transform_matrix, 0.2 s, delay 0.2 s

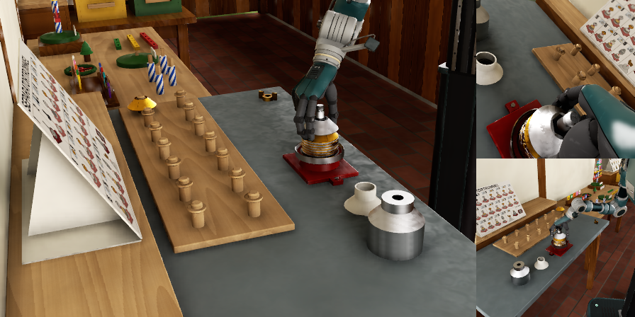R 431 -98 94, 1 12 -99, 100 -2 0, 73, tips 15 3 124, 24 91 125, 6 90 125, -10 40 64, -21 39 57. Base. Camera 1467 656 615, -65 -63 -42, -68 73 -4
matrix: 0.017 1.000 0.006 0.431 0.993 -0.017 0.116 -0.098 0.116 0.004 -0.993 0.094; gripper: 0.073; thumb: 0.015 0.003 0.124; index: 0.024 0.091 0.125; middle: 0.006 0.090 0.125; ring: -0.010 0.040 0.064; little: -0.021 0.039 0.057
base: 0.000 0.000 0.000

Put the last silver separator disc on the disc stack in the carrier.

matrix: 0.017 1.000 0.006 0.431 0.993 -0.018 0.116 -0.098 0.116 0.004 -0.993 0.086; gripper: 0.071; thumb: 0.015 0.004 0.125; index: 0.024 0.090 0.125; ring: -0.010 0.041 0.064
